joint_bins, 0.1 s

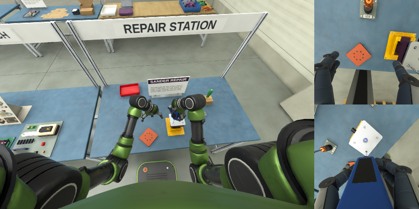R joints -4 -5 135 25 -98 151, 417 -148 285, -2 1 -100, -71 -70 1, 35, tips 0 -27 144, 12 25 145, -12 25 146. L joints -22 4 111 36 -95 124, 444 7 210, 0 0 -100, 3 -100 0, 126, tips 0 72 146, 12 -71 147, -12 -71 147. Torso joints 813. Base. Head -4 58. Camera 101 -5 944, 53 -4 -85, -7 -100 0

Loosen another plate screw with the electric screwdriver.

130 135 121 135 123 120 41 128 128 128 128 128 128 128 128 128 128 128 128 128 128 128 254 128 128 128 128 128 128 128 128 128 128 128 128 128 128 128
